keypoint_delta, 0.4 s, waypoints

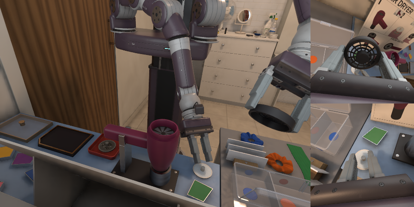R 166 402 399, 18 63 -75, -97 0 -23, 28. L 245 180 305, -50 72 -49, -87 -37 34, 79. Base. Camera 443, 2 48 88, 100 -5 0

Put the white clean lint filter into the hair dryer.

R503516487500499499500499499 L500500500508503497491496504 B500500500
